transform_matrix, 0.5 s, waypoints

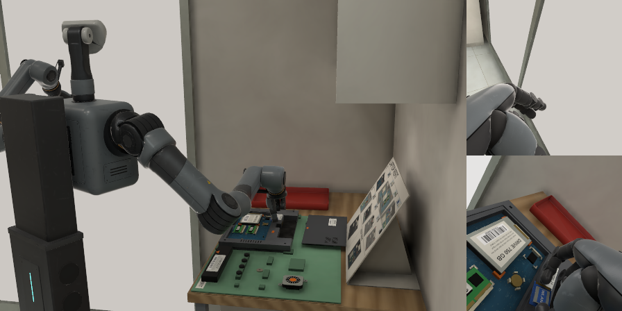R 585 -287 47, 11 -2 -99, 83 55 8, 13, tips 17 26 108, 26 65 109, 6 45 63, -14 42 57. L 310 476 412, 75 -20 -63, 12 -90 43, 96, tips 17 13 122, 29 -106 123, 6 -107 125, -18 -107 121. Base. Camera -746 -1243 666, 74 63 -23, 65 -76 -3
right matrix: -0.547 0.830 0.111 0.585 0.834 0.552 -0.019 -0.287 -0.077 0.082 -0.994 0.047; gripper: 0.013; thumb: 0.017 0.026 0.108; index: 0.026 0.065 0.109; middle: 0.006 0.045 0.063; ring: -0.014 0.042 0.057
left matrix: 0.647 0.122 0.752 0.310 0.397 -0.897 -0.196 0.476 0.651 0.426 -0.629 0.412; gripper: 0.096; thumb: 0.017 0.013 0.122; index: 0.029 -0.106 0.123; middle: 0.006 -0.107 0.125; ring: -0.018 -0.107 0.121
base: 0.000 0.000 0.000

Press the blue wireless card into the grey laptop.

right matrix: -0.335 0.942 0.004 0.630 0.942 0.335 -0.005 -0.227 -0.006 0.002 -1.000 0.040; gripper: 0.000; thumb: 0.018 0.029 0.106; index: 0.026 0.060 0.107; ring: -0.013 0.043 0.057
left matrix: 0.647 0.121 0.753 0.310 0.397 -0.897 -0.197 0.477 0.651 0.426 -0.628 0.412
